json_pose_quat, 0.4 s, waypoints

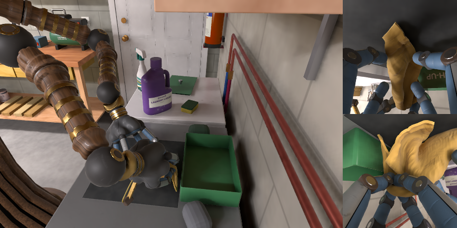R 868 38 113, 27 76 -60, -46 65 61, 8, tips 0 -24 184, 8 -13 178, -2 4 174, -11 -5 180. L 764 68 56, 56 -38 -73, -3 87 -48, 70, tips 0 45 178, 44 0 179, 0 -45 179, -45 0 179. Base. Camera 1006 -459 610, -21 82 -52, 97 25 0
{"right": {"position": [0.868, 0.038, 0.113], "rotation": [0.225, -0.163, 0.879, 0.388], "gripper": 0.008, "thumb": [0.000, -0.024, 0.184], "index": [0.008, -0.013, 0.178], "middle": [-0.002, 0.004, 0.174], "ring": [-0.011, -0.005, 0.180]}, "left": {"position": [0.764, 0.068, 0.056], "rotation": [0.280, -0.089, 0.927, -0.234], "gripper": 0.070, "thumb": [0.000, 0.045, 0.178], "index": [0.044, 0.000, 0.179], "middle": [0.000, -0.045, 0.179], "ring": [-0.045, 0.000, 0.179]}, "base": [0.000, 0.000, 0.000]}

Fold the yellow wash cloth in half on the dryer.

{"right": {"position": [0.869, 0.043, 0.132], "rotation": [0.241, -0.173, 0.869, 0.396], "gripper": 0.001, "thumb": [0.000, 0.017, 0.159], "index": [-0.029, 0.000, 0.149], "middle": [0.000, -0.024, 0.152], "ring": [0.030, 0.000, 0.148]}, "left": {"position": [0.772, 0.062, 0.045], "rotation": [0.280, -0.090, 0.927, -0.230], "gripper": 0.071, "thumb": [0.000, 0.045, 0.179], "middle": [-0.001, -0.045, 0.179], "ring": [-0.045, 0.001, 0.179]}}
